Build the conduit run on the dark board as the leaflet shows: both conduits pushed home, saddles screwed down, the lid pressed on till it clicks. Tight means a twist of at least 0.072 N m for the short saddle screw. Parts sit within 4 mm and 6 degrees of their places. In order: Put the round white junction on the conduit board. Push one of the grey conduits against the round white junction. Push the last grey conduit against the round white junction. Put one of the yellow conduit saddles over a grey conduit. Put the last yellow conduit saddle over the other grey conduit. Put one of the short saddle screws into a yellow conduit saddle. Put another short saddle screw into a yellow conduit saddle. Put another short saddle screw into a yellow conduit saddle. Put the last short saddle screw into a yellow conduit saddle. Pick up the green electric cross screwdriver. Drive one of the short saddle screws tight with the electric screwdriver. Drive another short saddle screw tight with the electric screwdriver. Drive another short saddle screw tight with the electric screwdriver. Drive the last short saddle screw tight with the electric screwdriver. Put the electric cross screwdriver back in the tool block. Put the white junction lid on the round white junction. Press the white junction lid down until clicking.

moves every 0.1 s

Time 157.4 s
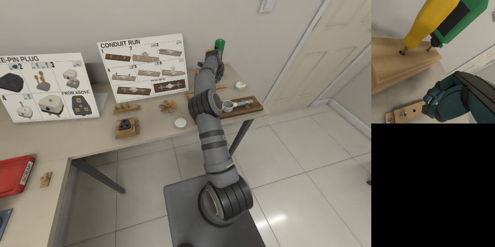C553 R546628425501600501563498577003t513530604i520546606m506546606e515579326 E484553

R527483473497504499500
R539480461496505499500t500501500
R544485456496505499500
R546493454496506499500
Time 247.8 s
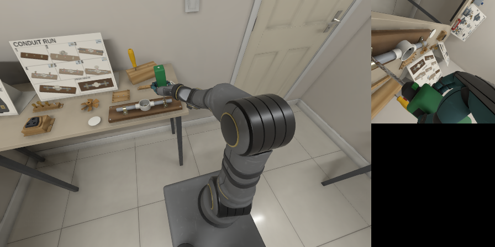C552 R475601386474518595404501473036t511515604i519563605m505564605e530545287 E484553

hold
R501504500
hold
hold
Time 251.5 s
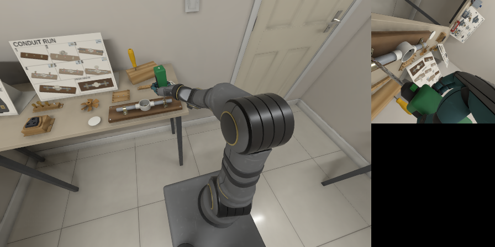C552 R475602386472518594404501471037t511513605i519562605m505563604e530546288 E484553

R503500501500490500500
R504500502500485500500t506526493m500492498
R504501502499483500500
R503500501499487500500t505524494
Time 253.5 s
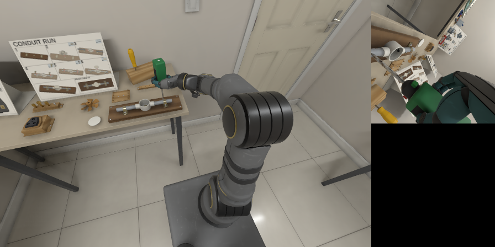C552 R475592386452518586413501451036t514515604i520564605m505564605e531546290 E484553

R465471514500493500500
R452477518499491501500t499524493i499486497
R449482519499491501500
R463488514500494501500
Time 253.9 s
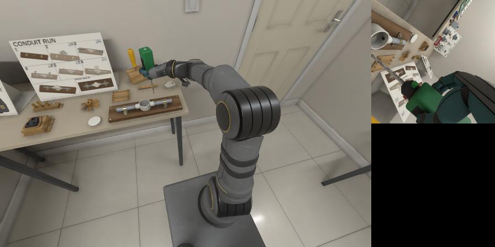C552 R461583391445519581418501443036t513515604i520564605m505564605e529548296 E484553

R480493507
hold
hold
R501499501500500500500
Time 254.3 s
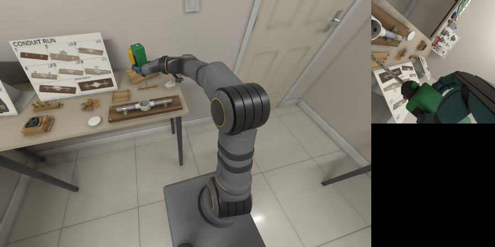C552 R456582392442518580419501441036t513515604i520564605m506564605e528550300 E484553

hold
hold
R501499500
B503499500
B513497500
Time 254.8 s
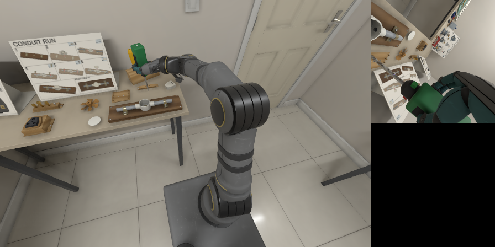C552 R456582393442519580419501441036t513515604i520564605m506564605e528550300 E484553

Rt499524494 B527493500
B541490500
B551487500
B558486500
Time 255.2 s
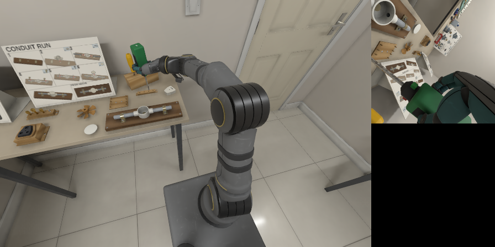C553 R454584392444519581418501443036t511515604i520563605m506564605e525552298 E484553

B561485500
B559486500
B554487500
B544489500
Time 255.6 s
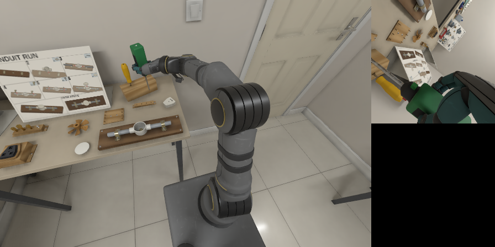C553 R456585393443519580419501442036t511515604i520563605m506564605e528553302 E484553

B532492500
Rt502525494 B517496500
hold
hold
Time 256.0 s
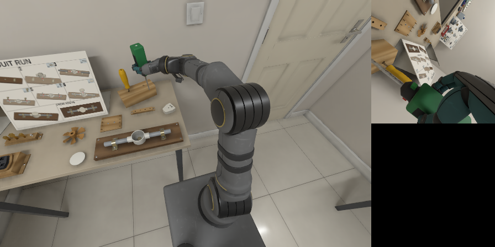C554 R453584388442519580419501441036t511515604i520563605m506564605e525552295 E484553

hold
hold
hold
hold
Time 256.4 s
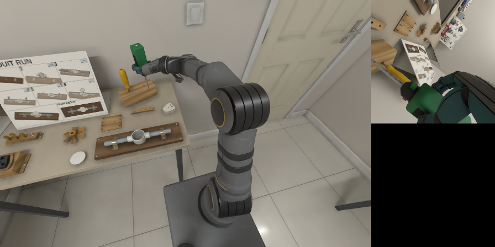C554 R453584389442519580419501441036t511515604i520563605m506564605e525552296 E484553

R493502514
R485506527
R478510539
R476511542t503525493
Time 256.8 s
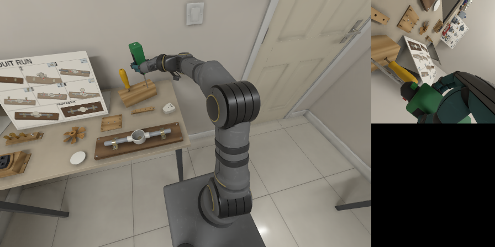C554 R449586396442519579419501441036t511515604i520563605m506564605e523555303 E484553

R477510543
R478509541
R485506529
R491503515
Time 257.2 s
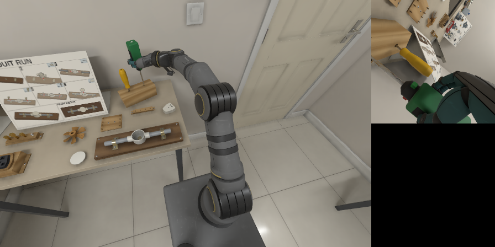C554 R442589408442519579419501441036t512515604i520563605m506564605e518566315 E484553

hold
hold
hold
R502502500
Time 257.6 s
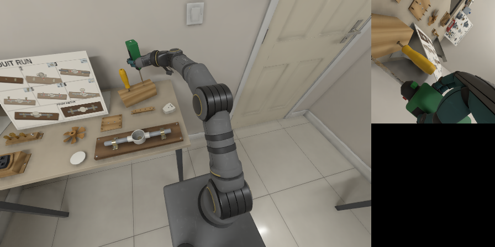C554 R441589410442519580419501441036t512515604i520563605m506564605e517568316 E484553

R503505500499500500500
R503506500
R502506500
R501504499
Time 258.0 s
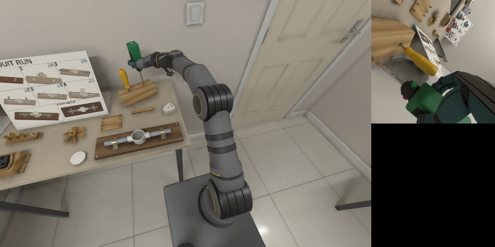C554 R441591410442520579419500441036t512515604i520563605m506564605e517568316 E484553

R501504499
hold
hold
hold
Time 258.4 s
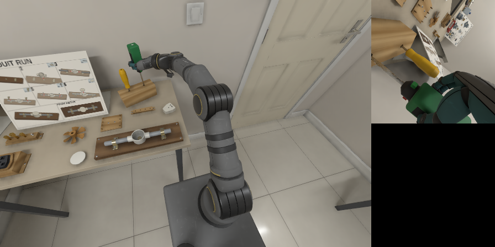C554 R441593410442519579419500441036t512515604i520563605m506564605e517568317 E484553

R501499500
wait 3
R501510500
R501522500
R501532500
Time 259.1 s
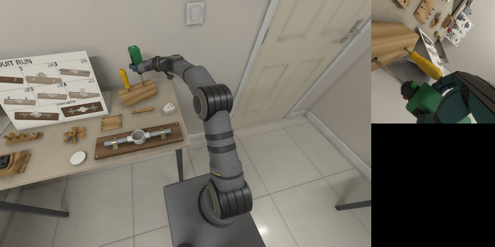C554 R441597410442520579419500441036t512515604i520563605m506564605e517569317 E484553

R501534500
R501529499
R501521499t501519496i499490498m500492498
R501512499t500506499i500497499m500497499
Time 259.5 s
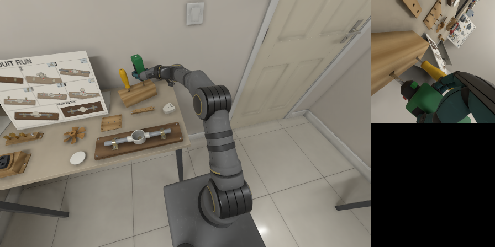C554 R441607410442520579419500441037t513515604i520564605m506564605e517571319 E484553

Rt500499500i500501500m500501500
Ri500501500m500501500
Rt499499500i500502500m500502500
R500499500t499498500i500502500m500502500
Rt499494500i500505500m500506500
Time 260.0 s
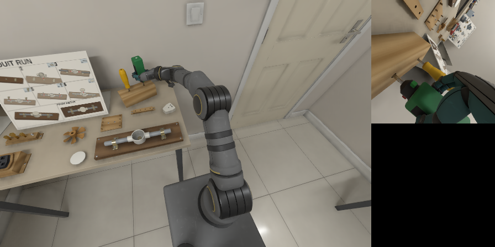C554 R441607410442519579419500441042t513512604i520567605m506566605e517571320 E484553

Rt500491500i500509500m499509500
Ri500507500m499507500
Rt500496500
Rm500501500
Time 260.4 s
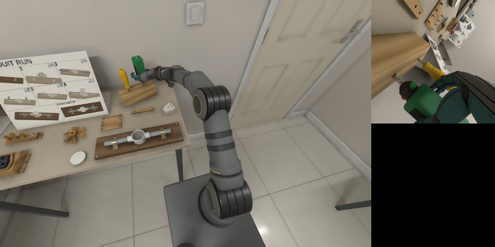C554 R441607410442519579419500441058t513504605i520574605m505574605e517571320 E484553

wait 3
R507497492
R513495483
R518493476
R519493474
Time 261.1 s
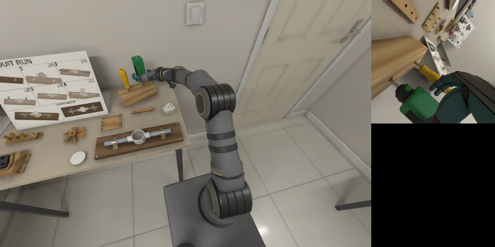C554 R443606407442519579419500441058t513503605i520574605m505575605e520567316 E484553

R519494474
R518494475
R513495482
hold
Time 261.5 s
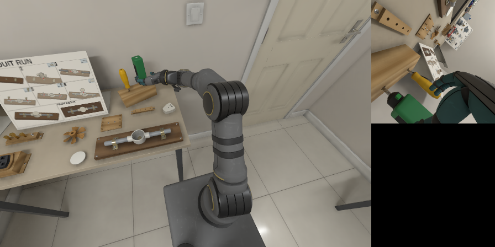C554 R450604398443519580419500441058t513503605i520574605m505575605e523560310 E484553

hold
hold
hold
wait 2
Rt500499500i499502500m500496499
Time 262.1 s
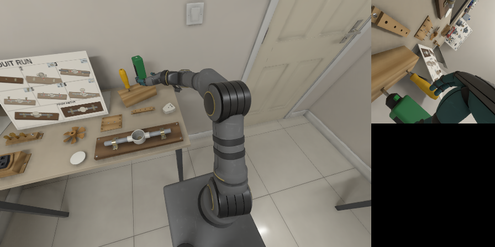C554 R450604397442519579419500441058t513503605i520574605m505575605e523560309 E484553

Rt500495500i497507500m499482492
Rt500490500i495511500m499466474
Rt500488499i494512499m500468463
Rt500491498i495507498m501482467
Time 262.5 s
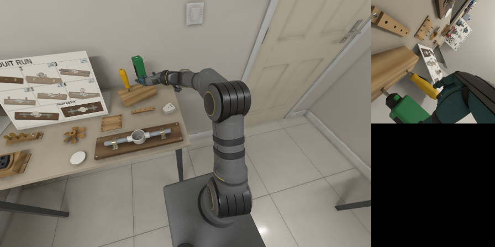C554 R450604397442519579419500441057t512494605i516586605m504542581e523560309 E484553

hold
hold
Rt500499500
hold
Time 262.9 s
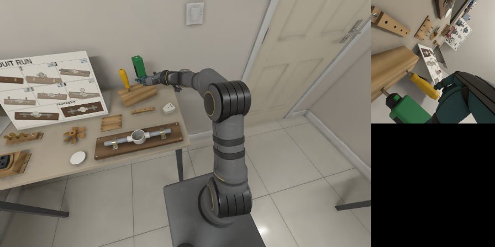C554 R450604397442519579419500441059t512490603i513585605m505537563e523560309 E484553

hold
R492503488493504500500t500503501i500501500
R483505476486507501500i500499500
R475507466481510501500i500497501
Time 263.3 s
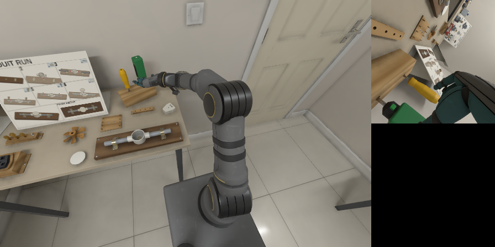C554 R447605393446526580416495445057t513491604i513585605m505537563e522558307 E484553

R474507464479510501500t500510502i500489502m500500498
R474507465479510501500t500504501i500498500m500500499
R475507466479510501500t500506502i500497501
R476507467479511501500t500514502i500489501m500500498
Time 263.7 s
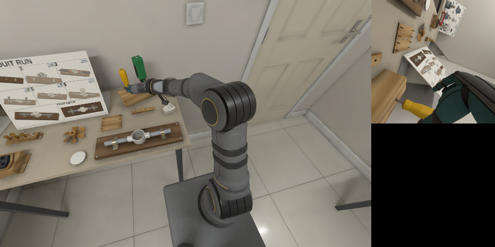C554 R439608381455544577411482458048t513498606i513580606m505537562e521554299 E484553

R477507468479511501500t500501500i500499500m500500501
R477507469479511502500t500508500i500492500m500500499
R477506470479511502500t501515500i501486499m500500497
R477506470479511502500t501520500i501480499m500500497
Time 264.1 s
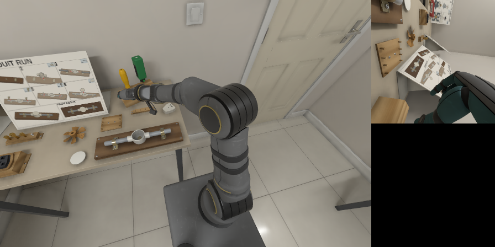C554 R432611371463561570407472475026t513512607i513565607m505537559e519552294 E484553

R478506470479510501500t500488498i500513498m500500502
R478507471479510501500
R479506472479510501500m500500503
R478506472479511502500i500508499
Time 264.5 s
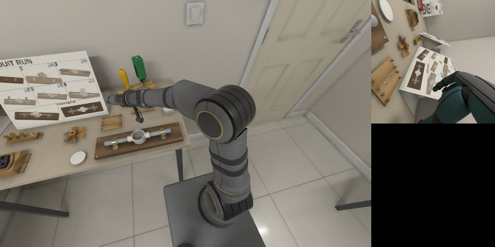C554 R425614362469575559406468492046t513499605i513580606m505537562e517551292 E484553

R478507471479511502500
R479508472479510501500e507507518
R480506474480510501500e512511529
R481504475480510502500e511513531
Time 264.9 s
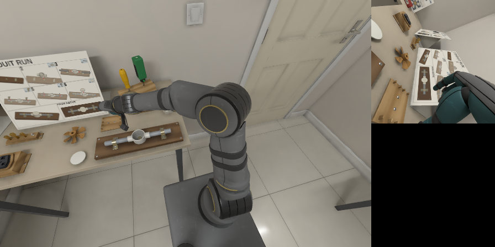C554 R418618351475588541406467513051t513496605i513582605m505537562e518553296 E484553

R480503474480510503500
R479505472479510502500
R478506471479510502500
R478508471479510501500
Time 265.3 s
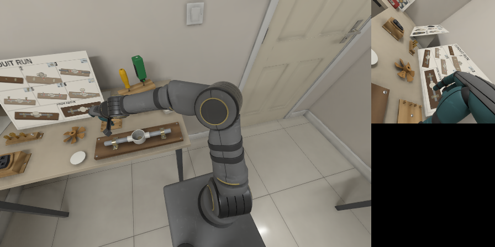C554 R410619341477595522410471532051t513496605i513582605m505537562e518556303 E484553

R477508470479511502500
R477508470479511502500
R477509469479511502500
R477509469479510502500
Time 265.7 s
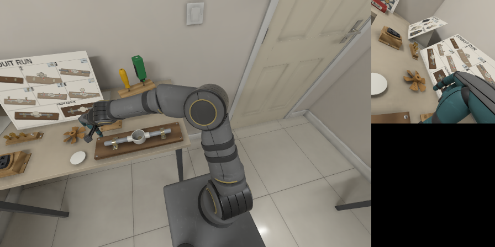C554 R403622330477597501415479549051t513496605i513582605m505537562e512559304 E484553

R476510468479510502500
R476512467479510502500
R476515467479511501500e478514504
R477520468480510501500
